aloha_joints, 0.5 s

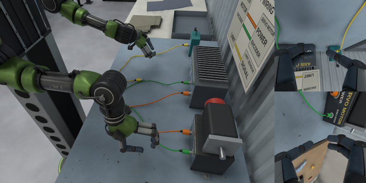R joints 3 -21 112 -13 -86 -9, 430 -270 137, 70 -9 -71, 70 25 67, 33, tips 0 -25 130, 12 25 131, -12 25 130. L joints -8 -30 104 -64 -67 -36, 373 314 104, 63 21 -75, -17 98 13, 27, tips 0 22 129, 12 -21 131, -12 -22 131. Torso joints 844. Base. Camera 460 -523 645, -16 68 -71, 98 19 -4
[-0.134, -0.517, 1.813, -1.121, -1.173, -0.631, 0.21, 0.000, 0.022, 0.129, 0.012, -0.021, 0.131, -0.012, -0.022, 0.131, 0.044, -0.368, 1.960, -0.230, -1.498, -0.162, 0.26, 0.000, -0.025, 0.130, 0.012, 0.025, 0.131, -0.012, 0.025, 0.130, 0.844, 0.000, 0.000, 0.000]

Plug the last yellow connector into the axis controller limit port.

[-0.339, -0.384, 1.871, -0.639, -1.738, -1.011, 0.21, 0.000, 0.023, 0.130, 0.012, -0.021, 0.131, -0.012, -0.022, 0.131, 0.044, -0.368, 1.960, -0.230, -1.498, -0.162, 0.26, 0.000, -0.025, 0.130, 0.012, 0.025, 0.131, -0.012, 0.025, 0.130, 0.844, 0.000, 0.000, 0.000]
